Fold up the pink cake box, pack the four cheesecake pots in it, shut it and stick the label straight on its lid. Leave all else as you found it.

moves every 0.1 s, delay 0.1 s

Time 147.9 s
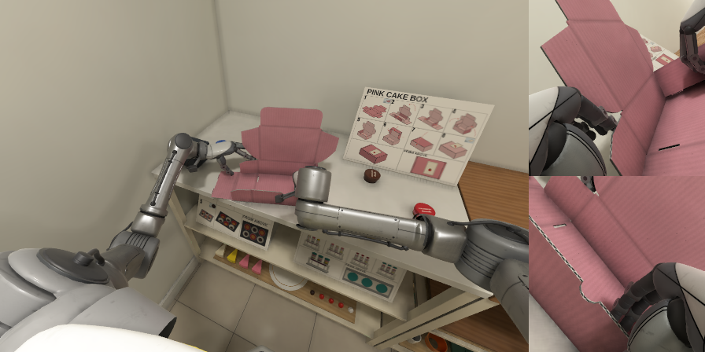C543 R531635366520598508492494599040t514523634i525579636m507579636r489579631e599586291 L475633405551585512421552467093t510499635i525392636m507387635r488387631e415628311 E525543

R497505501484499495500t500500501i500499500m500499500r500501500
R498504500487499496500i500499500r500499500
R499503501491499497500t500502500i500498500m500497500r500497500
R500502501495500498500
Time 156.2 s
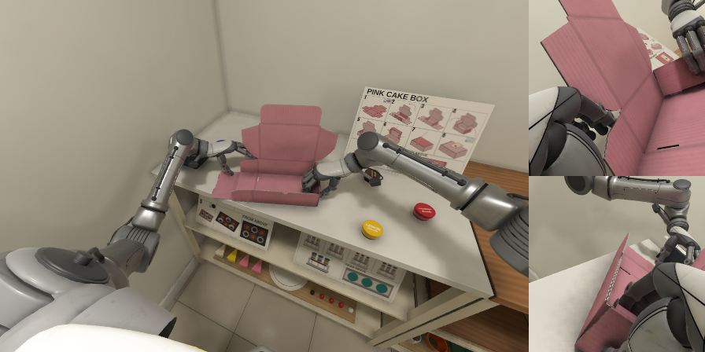C543 R544635369480598503403480513018t517540632i524572634m506576634r488579631e610576288 L475633405550586505421548462095t510498635i525388635m507387635r488387631e414626314 E525543

Rt502524490i499488497m500494499r500497500
R497499499500500502500t501522491i499488497r500497500
Rt501522491r500497500
R497499500t501523490i499487496m500496499r500497500
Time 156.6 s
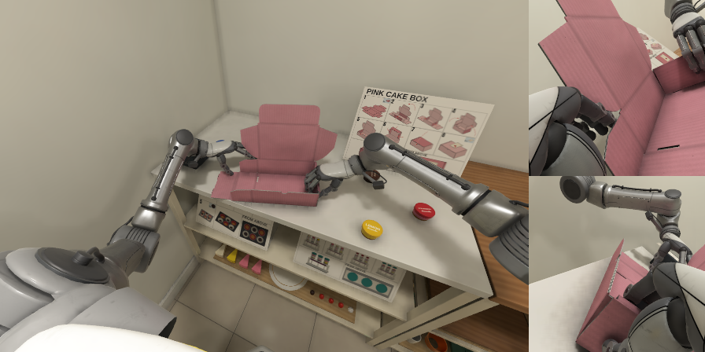C543 R544635369476597503404476513012t518543632i524570634m506572634r488576631e610578287 L475633405550586505421548463095t510499635i525388635m507387635r488387631e414626314 E525543

Rt501523490r500497500
Rt500522490r500497500
Rt500522490r500497500 Li500501500
Rt500522490r500497500
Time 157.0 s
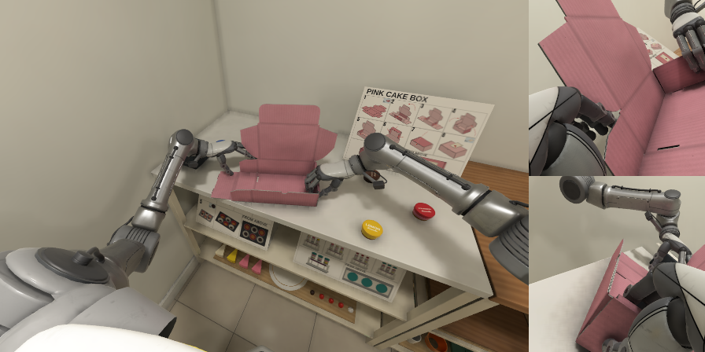C543 R544635369476597503404476513010t518544632i524569634m506571633r489572631e610578287 L475633405550586505421548463095t510499635i525388635m507387635r488387631e414626314 E525543

Rt500522490 Li500501500
Rt500522490i499489497r500497499 Li500501500
Rt499522490 Li500502501
Rt499522490i499490497 Li500504501
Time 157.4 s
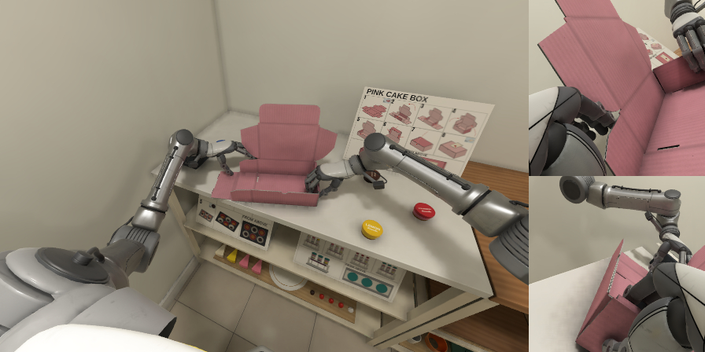C543 R544635369476597503404476513010t518544632i524568634m506570633r488571631e610578287 L475633405550586505421548463094t510499635i524390635m507387635r488387631e414626314 E525543

Rt499522490m500498499 Li501504501
Rt499522490
Rt499522490 L501507498i501503501
Rt498522490 Li500504501
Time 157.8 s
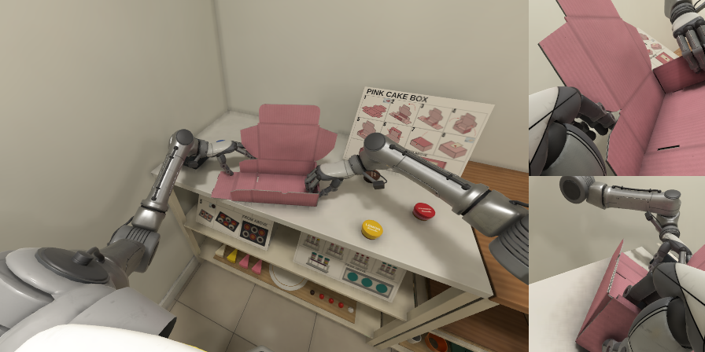C543 R544635369476597503404476513010t518544632i524568634m506570633r488571630e610578287 L475633405550586505421548463094t510499635i525392636m507387635r488387631e414626314 E525543

Rt498522490
Rt498522490
Rt498522490
Rt498522491 Li501503501
Rt497522491
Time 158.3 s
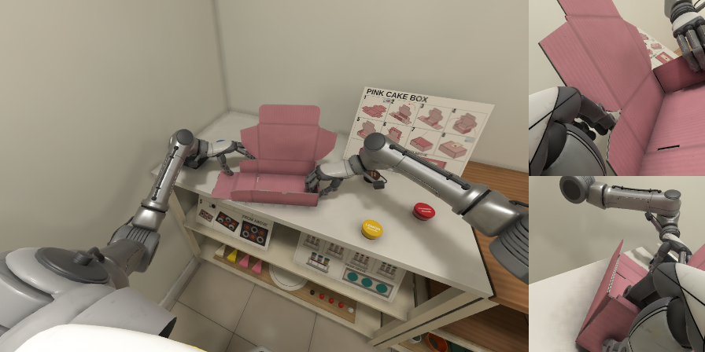C543 R544635369476597503404476513010t518544632i524568634m506570633r488571630e610578287 L475633405550586505421548463093t510499635i524394636m507387635r488387631e414626314 E525543

Rt497521491 Li501502500
Rt497521490
Rt497521490r500497499
Rt497521491m500497499
Rt496521491
Rt496521491i499491497 Li500501501
Rt496521490 Li500502501
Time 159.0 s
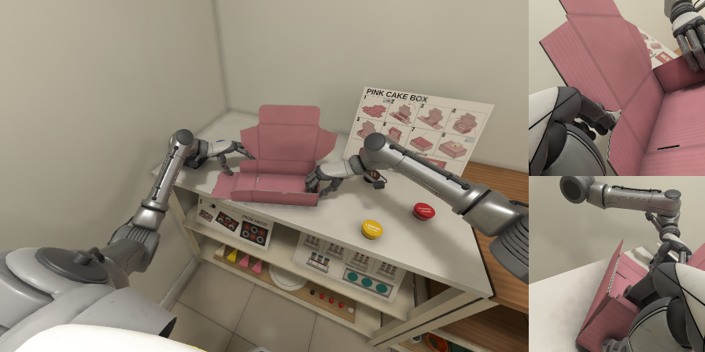C543 R544635369476597503404476513009t518544632i524568634m506569633r488570630e610578287 L475633405550587505421548463092t510499635i525395636m507387635r488387631e414626314 E525543

Rt496521490
Rt496521490
Rt495520490 Li500501500
Rt495520491
Rt495520491i500492497m500498498
Rt495520491
Rt494520491
Rt494520491m500498499
Rt494520491i499493498
Rt494520491
R497499499500500498500t494520491
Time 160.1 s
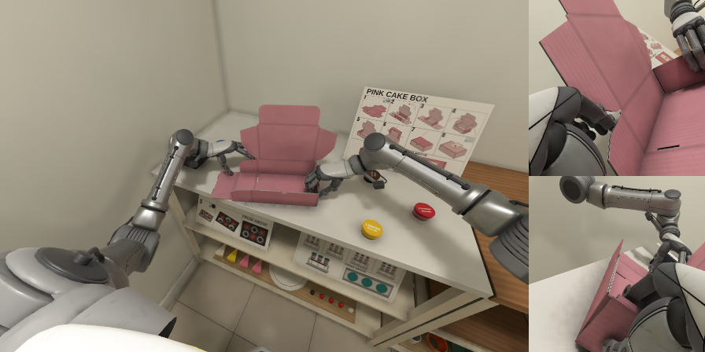C543 R544635369476597503404476513009t518544632i525568634m506569632r488570630e610578287 L475633405550587505421548463092t510499635i524396637m507387635r488387631e414626314 E525543

R497499500500500495500t494521491i499491497m500496499
R496499500499500492500t494521491
R496498500498500489500t493520491r501497499e493483510
R497498500498500488500t493521491i499491498e493479510
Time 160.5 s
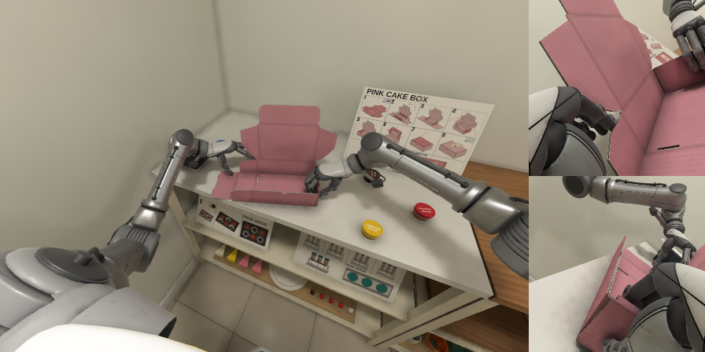C543 R544635369484599502402484513008t518544632i525567634m506569632r489569630e609573289 L475633405550587505421548463092t510499635i524396637m507387635r488387631e414626314 E525543

R497497500499500488500t493521491
R496497500499500488500t493521491
R496498500499500489500t493522490m500496499
R497499500499500491500t493523490 Li501500500
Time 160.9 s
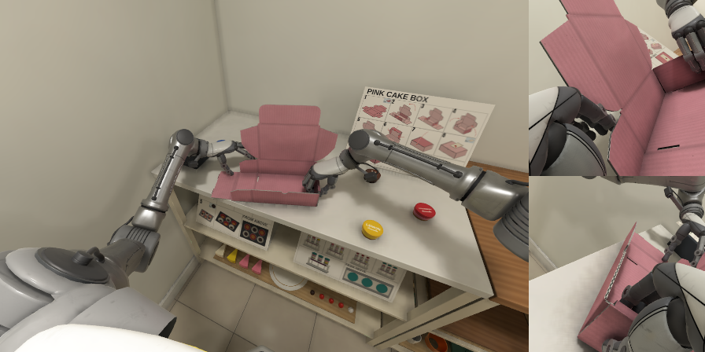C543 R544634369501600500401501513008t518544632i525566634m506568632r489568630e606566293 L475633405550586505421548463091t510499635i524396637m507387635r488387631e414626314 E525543

R497499500499500493500t493524490 Li500499500
R497499500t493524489
R496499500t493525489i499491498
Rt493525488
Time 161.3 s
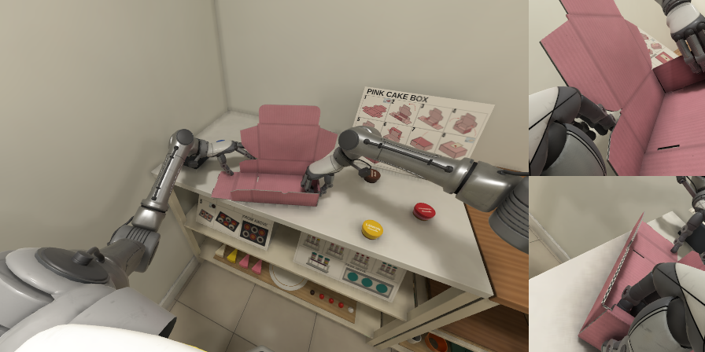C543 R544634369508600499401508514007t517543633i525566634m506567632r489568629e605564294 L475633405550586505421548463092t510499635i524395637m507387635r488387631e414626314 E525543

R496499499t493526488 Li500499500
R497499499501500501500t493527488m500497500 Li501499499
R498499500501500503500t493527488 Li501499499
R499499500501500508500t493527488m500497499r499499501 Li501499499
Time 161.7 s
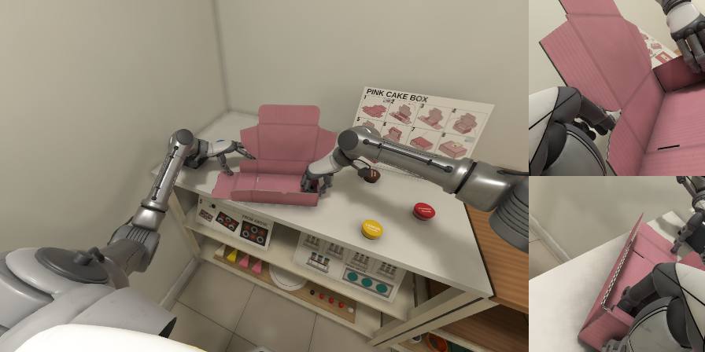C543 R544634369507600499401507514007t517543633i525565634m507566632r489567629e605565294 L475633405550587505421548463093t510499635i524394637m507387635r488387631e414626314 E525543

R499499500502500511500t493527488 Li501496499
R500500499502500513500t493527487 Li501494498
R499499500502499514500t493526488r500497499 Li501493498
R499499500502499514500t492525488r500496499 Li501494498
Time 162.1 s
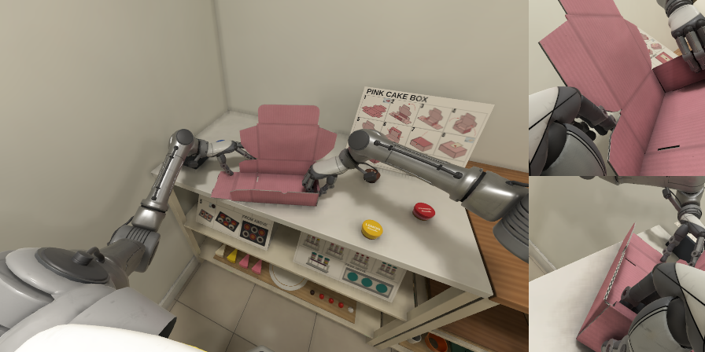C543 R544634369491600501401491514006t518544633i525565634m507566632r488567631e609572290 L475633405550586505421548463094t510500634i525392636m507387635r488387631e414626314 E525543

R498500500502500512500t492525488 Li501494498
R497500500501500508500t492525489m500496499 Li500497499
R496499500500500504500t492524489r500496499 Li500498500
R496499500t492524489
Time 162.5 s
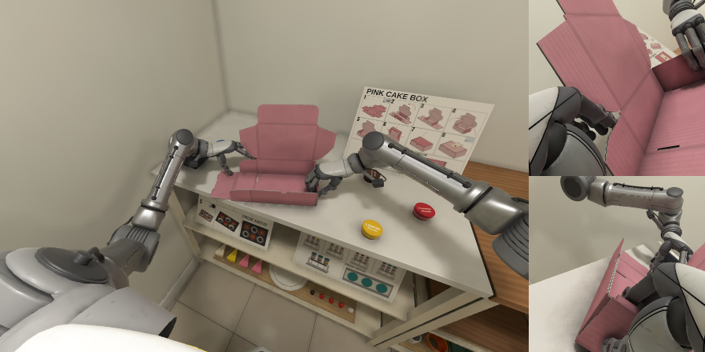C543 R544634369477597503404477513005t518545633i525565635m507566633r488567631e610577288 L475633405550587505420548463096t510500634i525388635m507387635r488387631e414626314 E525543

Rt492524489r501495498
Rt492525489
Rt492524489
Rt492525488 Li500498500
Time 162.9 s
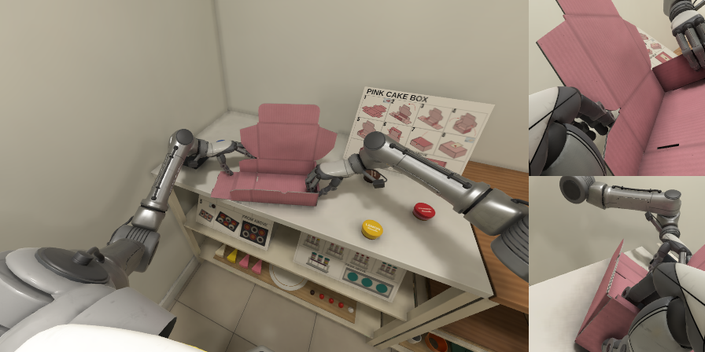C543 R544634369477597503404476513005t518544633i525565635m507566633r489567631e610577288 L475633405550587505420548463096t510499634i525388635m507387635r488387631e414626314 E525543

Rt492525488 Li500498499
Rt492525488
Rt492524489
Rt492524489
Rt492525489m499497499 Li501499500
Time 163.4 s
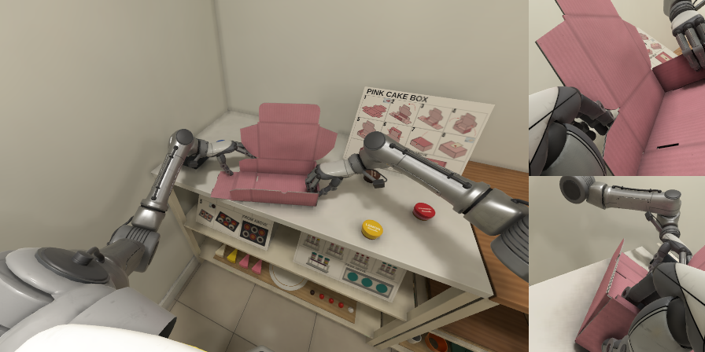C543 R544634369477597503404476513005t518544633i525565635m507566633r489567630e610577288 L475633405550586505421548463096t510499634i524388634m507387635r488387631e414626314 E525543

Rt492525489 Li501500500
Rt492525489 Li501502501
Rt492525488 Li501505502
Rt492525488 Li501505502
R496500500500500499500t492525488 Li501504501
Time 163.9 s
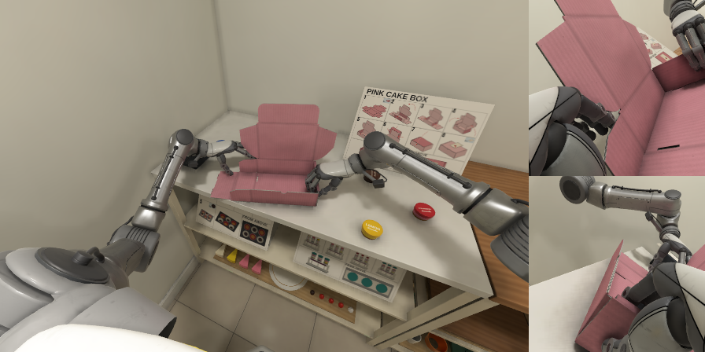C543 R544634369477597503404476513005t518545633i525565635m506566633r489567631e610577288 L475633405550587505420548463095t510500634i525391636m507387635r488387631e414626314 E525543

R495500500500500496500t492524489
R495501501499501493500t492524489i499493497 Li500501500
R494502501499501490500t492524489e493486509 Li501497499
R494504501499500489500t492524489r500495498e491485510 Li501495498
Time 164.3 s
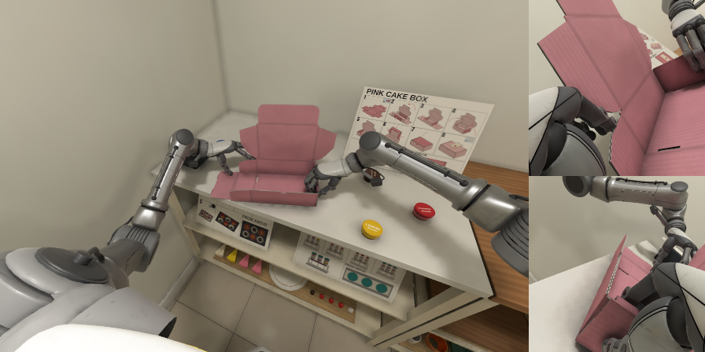C543 R544635369486599502402486514005t518545633i525565634m506566633r489566630e609573289 L475633405550587505421548463094t510501634i525395637m507387635r488387631e414626314 E525543

R494503500499500489500t492524489i499494498 Li501494498
R494503500498500488500t492525489 Li501493498
R494504500498500488500t492525489 Li501493498
R494505500499500489500t492525488 Li501493498
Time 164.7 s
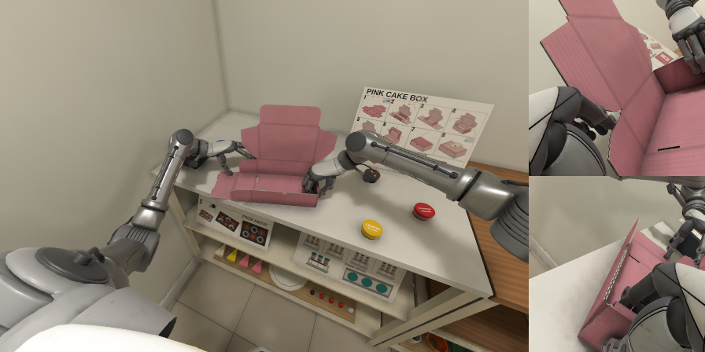C543 R544635370502600500401502514005t518544633i525564634m506565632r489565629e606567293 L475633405550587505420548463096t510500634i525389635m507387635r488387631e414626314 E525543

R495506500499500489500t492526488 Li500496498
R495507500498500490500t492526488 Li499500500
R495508500498500491500t492526488
R496508500499501494500t503529487i497488496r499500501
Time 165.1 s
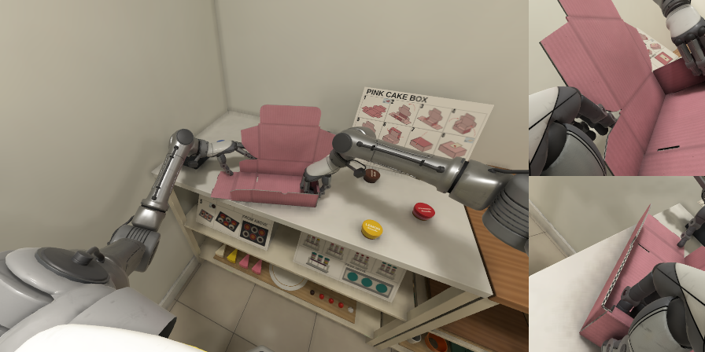C543 R544636370516599498402516513005t517544633i525564634m506565632r489564629e602563297 L475633406550587505420548463097t510500634i525387635m507387635r488387631e414626315 E525543

Rt503529486
R497507500500500499500t503529486
Rt503529486r500498500
Rt503529486
Rt503529486
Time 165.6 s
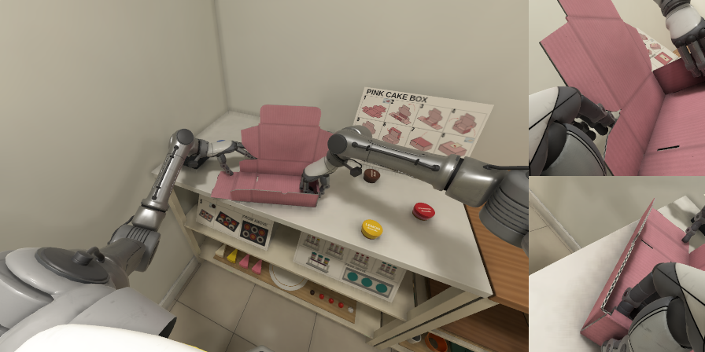C543 R543636370519598498403519514005t517543633i524563634m506565632r488564630e601563297 L475633406550587505420548463097t510500634i524387635m507387635r488387631e414626315 E525543

Rt503529486r500498499
Rt503529486
Rt503529486
Rt503529486r500498500
Rt503529486
Rt503529486
Rt503529486r500497499
Rt503529486
Rt503529486
Rt503529486
Rt503529486
R498505500t503529486 L502506498
R497504498t503529486 L502505498499500498500
R495502495500501500500t503529486 L501505497499501498500
R493502489500503500500t503529486 L500504495499503498500
R490502483500505500500t503529486e509495495 L500504492500504498500
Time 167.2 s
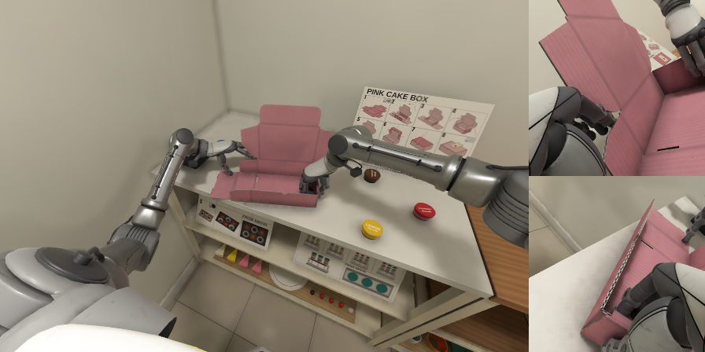C543 R542636368518598497403519515005t517543633i524563634m506565632r488565631e603562296 L475633404550587503419547465098t510501634i524387635m507387635r488387631e414625314 E525543

R489502480500506500500t503529486 L500504491500505497500i501500500
R488502478500506500500t503529486 L500504491499506497500i501500500
R489502478499506500500t503529486 L501504491499506498500
R488502479499506500500t503529486i499488495 L501505491499506499500
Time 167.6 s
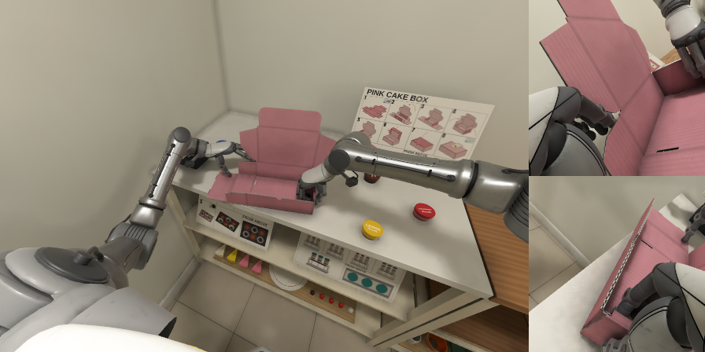C543 R538636359518598496405519523005t517543633i524563634m506565632r488565631e608560293 L474633402550586499417548471098t510502634i524389635m507387635r488387631e413624315 E525543

R488502479500507500500t503529486 L500505491500506498500
R487502479500507500500t503529486 L500504491500506498500
R487502479500506500500t503529486 L500504491499506498500
R487502480500506500500t503529486e503499498 L500505491499506498500i502498499
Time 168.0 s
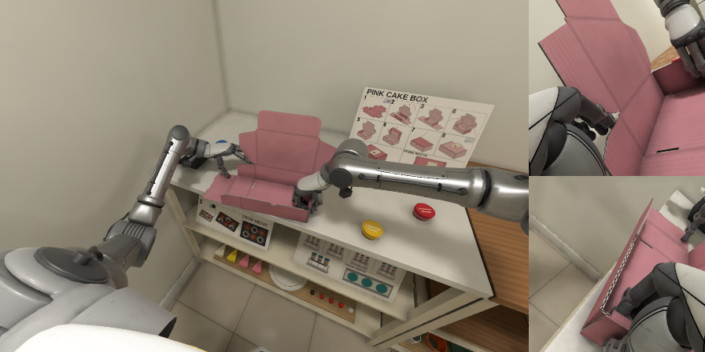C543 R534636352518598494407519531005t517543633i524563634m506565632r488565631e610559291 L474633399550586496415548478098t510502634i524389635m507387635r488387631e412623316 E525543

R487502480500506500500t503529486e502499499 L500505491499506498500
R487502480500506500500t503529486 L499505491499506499500i502497499
R489502483500505500500t503529486 L500505492499505499500
R491502488499504500500t503529486 L500505493499504498500
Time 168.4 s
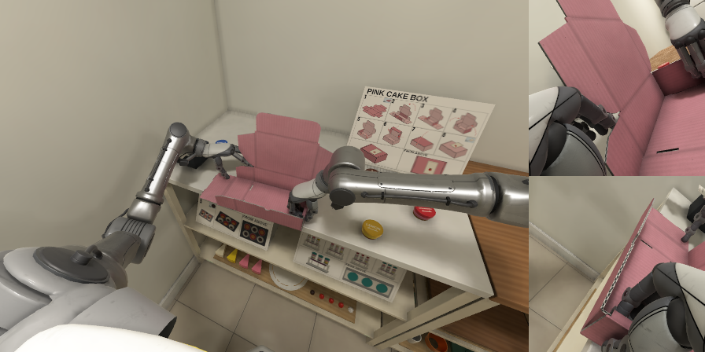C543 R529635344517598493410519540005t517543633i524563634m506565632r488565631e612558290 L473633396549587491413548486098t510502634i525389635m507387635r488387631e411622317 E525543

R494502493t503529486 Li501496499
R497502496500501500500t503529486 L501505496
Rt503529486
Rt503529486
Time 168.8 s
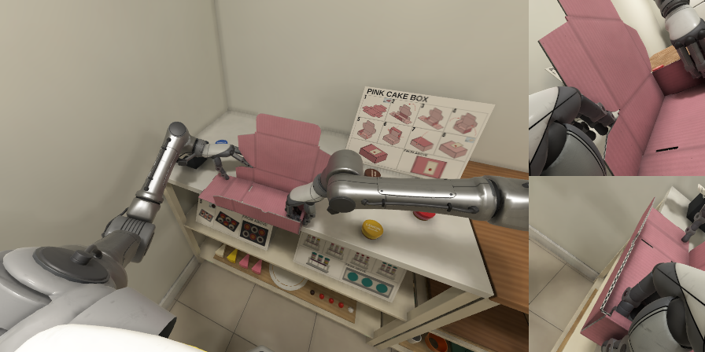C543 R528635342517598492411519541005t517543633i524563634m506565632r488565631e613559290 L473633395549586490413548488098t510502634i525387635m507387635r488387631e411621318 E525543

Rt503529486
Rt503529486
Rt503529486
Rt503529486
Rt503529486
Rt503529486
Rt503529486
Rt503529486
Rt502518493i499493498m500499500r500498500
Rt500503499i500499500m500499500r500499500 Li501499500
Rt500499500i500501500m500501500r500501500
hold
Rt500501499i500501500m500502500r500502500
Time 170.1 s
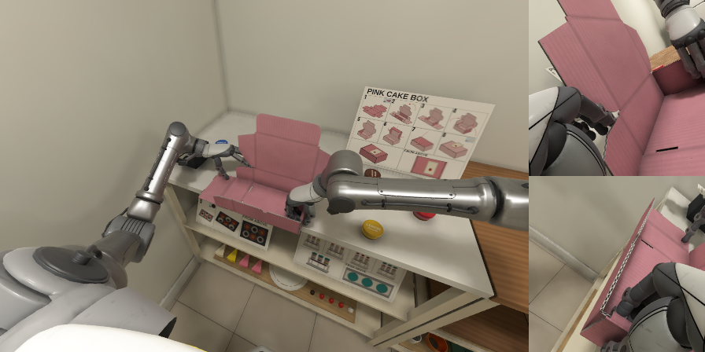C543 R527636342517598492411519541009t517540634i524564634m506566632r488566631e613559290 L473633395549586490413548488099t510502634i525387635m507387635r488387631e411621318 E525543

Rt500501499i500501500m500502500r500502500
Rt500498499i500505500m500504500r500504500
Rt498491500i500509501m500507502r500506500
Rt498487500m500507502
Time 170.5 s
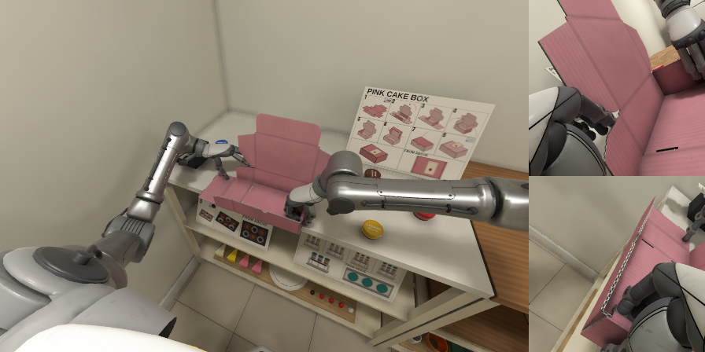C543 R527636342517598492411519541018t516537633i524570634m506571633r488570631e613559290 L473633395549586490413548488098t510502634i525387635m507387635r488387631e411621318 E525543

Rt499491501i501504501 Li501500500
Rt499497501m500501501 Li501500500
Ri500499501 Li500499500
Rt500501500i500499500m501498501 Li500499500
hold
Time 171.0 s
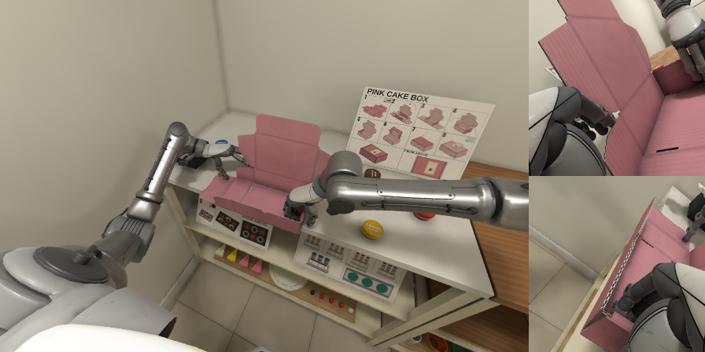C543 R527636342517598492411519541030t515528634i525573636m506574635r488573631e613559290 L473633395549586490413548488098t510502634i525388635m507387635r488387631e411621317 E525543

Rm500499500
hold
hold
hold
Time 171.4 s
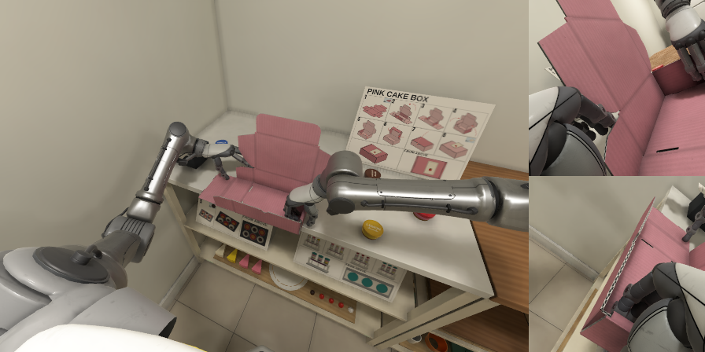C543 R527636342517598492411519541028t515529634i525573635m506573635r488573631e613559290 L473633395549586490413548488098t510502634i525388635m507387635r488387631e411621318 E525543

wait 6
R501493501501500503500t500498500i500502500m500502500r500502500
R503485503502500505500
R507475508504499508500
R510467513505500511500
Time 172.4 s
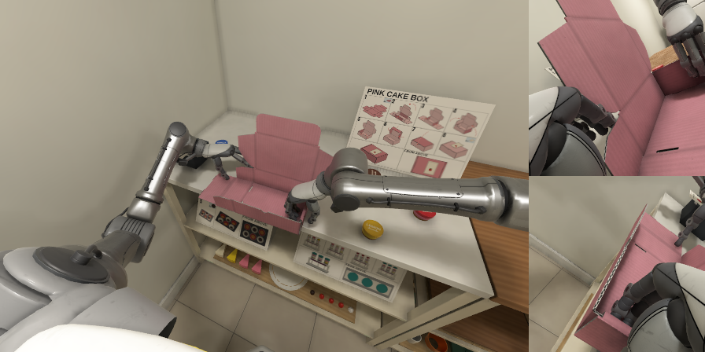C543 R528632343512599494410514542032t515527634i525574635m506575635r488574631e614559288 L473633395549586490413548488098t510502634i525388635m507387635r488387631e411621317 E525543

R515467513505502510500
R519473509503504506500
R516487503501505503500 Li501498499
R510501499500504501500
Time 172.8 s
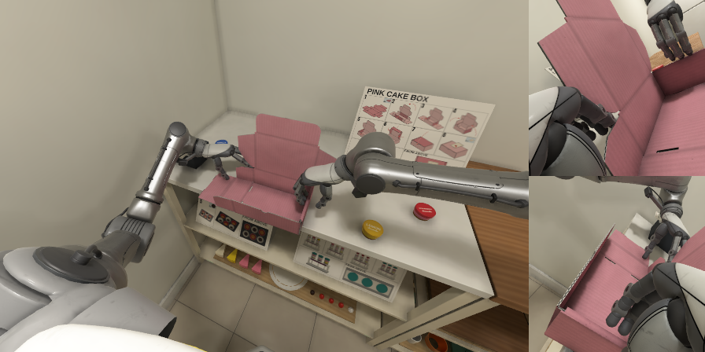C543 R534620349500600500411500546032t515527634i525575635m506575635r488575631e623555282 L473633395549586490413548488098t510502634i525388635m507387635r488387631e411621318 E525543

R504512498e501506498
R502514499e499507500 Le505503499
R502516498e499510500
R503517498m500503503e499511500
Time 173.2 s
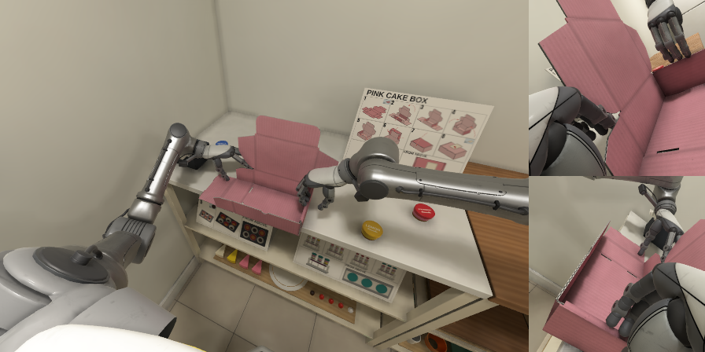C543 R535622349499600501412499547030t515527634i525575635m506572631r488574631e624557281 L473633396549586490413548488098t510502634i525389635m507387635r488387631e412622318 E525543

R503514498m500503504r500501501e498507501 Li502497499
R503510498t500497500i500502501m500506505r500504501e498502502 Li502496499
R503501498t499494500i500507501m500512506r500509501e499494502 L502504499
R501491499498501499500t500498500i500503500m500511507r501507501 L502503501499498499500
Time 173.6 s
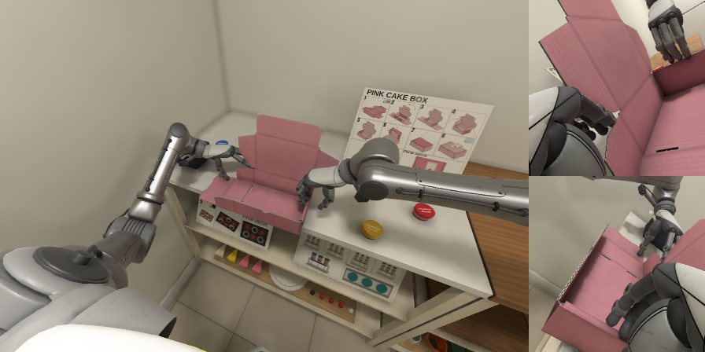C543 R535621349499600501412499547035t514524634i525578636m506572632r488578631e624556281 L473632396549586490413548487099t510502634i526387635m507387635r488387631e412622318 E525543

R495486502498502499500t499497500i500503500m501515506r500505500 L504498507500494499500
R489485504499503499500t500499500i500499500m501509503r500499500 L504492514501490499500i500499499
R485489505500503500500t499496500i500503500m500501498r500502500 L500484522501490499500i499500500
R484493505500503500500t499494500i500506499m500501497r500505500 L495478526500491500500t499504500i499501501
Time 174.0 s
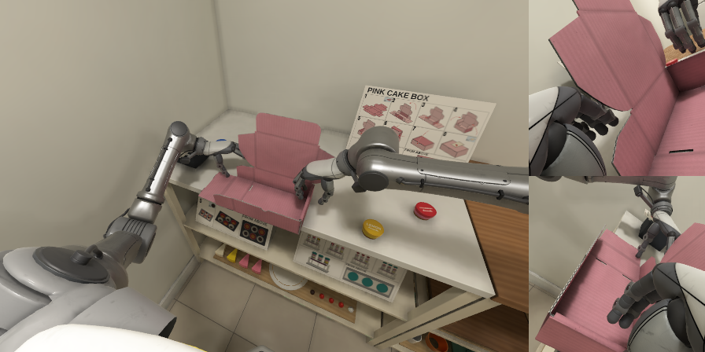C544 R531616350500600500414500550045t514521634i525580636m507585638r489581631e621552283 L474629401550587495415548477103t509505634i526386634m507387635r488387631e412621318 E525543

R487496505500503500500t499491500i500509500m500504498r500509500 L492480523499494501500t499505500i499502501
R491498503500503500500t498490500i500510500m500508499r500510500 L491485518499497501500
R496499501t498489500i500510500m500510500r500510500 L494492509
R499499499t498489500i500511500m500510500r500510500 L498496502500500500500
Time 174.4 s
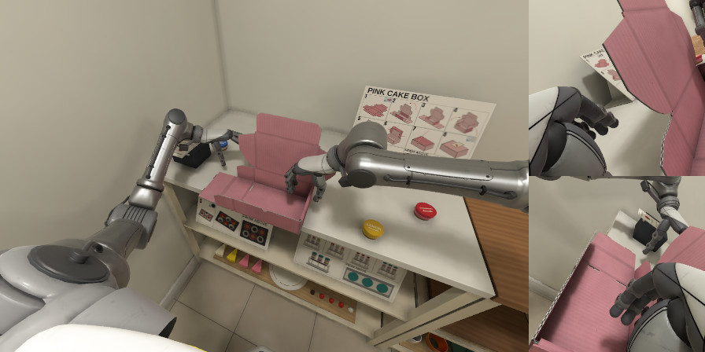C544 R527615352500600499416500554064t512511634i525591636m507591635r489592631e618552285 L471623409549587496416547472104t509510633i525388635m507387635r488387631e413616323 E525543

Rt498489500i500511500m500510500r500510500
Rt498490500i500510500m500510500r500510500
Rt498490500i500510500m500511500r500510500
Rt499491499i500508500m500510500r500509500
